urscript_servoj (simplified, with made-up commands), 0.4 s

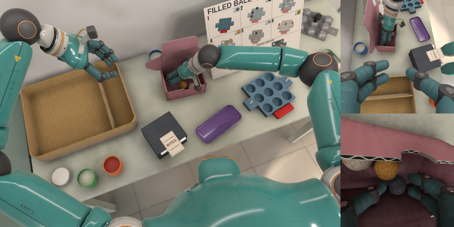R joints 89 41 -80 86 -101 52 143, 568 7 30, 29 38 -88, -30 91 29, 32, tips 0 -25 145, 12 24 146, -12 24 146. L joints 90 75 -48 89 -55 90 -136, 482 206 310, 2 -57 -82, -100 -2 -1, 25, tips 0 22 145, 12 -20 146, -12 -20 146. Torso joints 471. Base. Camera 61 112 885, 40 -5 -92, -22 -97 -4
right: servoj([1.5557, 0.7071, -1.3915, 1.5074, -1.7699, 0.8995, 2.4977])
right: rq_move(190)
right: set_thumb([0.000, -0.025, 0.145])
right: set_index([0.012, 0.024, 0.146])
right: set_middle([-0.012, 0.024, 0.146])
left: servoj([1.5777, 1.3135, -0.8378, 1.5500, -0.9656, 1.5669, -2.3734])
left: rq_move(204)
left: set_thumb([0.000, 0.022, 0.145])
left: set_index([0.012, -0.020, 0.146])
left: set_middle([-0.012, -0.020, 0.146])
set_torso([0.471])
set_base([0.000, 0.000, 0.0000])

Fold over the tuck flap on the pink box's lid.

right: servoj([1.5651, 0.7194, -1.3846, 1.5222, -1.7621, 0.9114, 2.5008])
right: rq_move(188)
right: set_thumb([0.000, -0.026, 0.145])
right: set_index([0.012, 0.025, 0.146])
right: set_middle([-0.012, 0.025, 0.146])
left: rq_move(203)
left: set_index([0.012, -0.021, 0.146])
left: set_middle([-0.012, -0.021, 0.146])
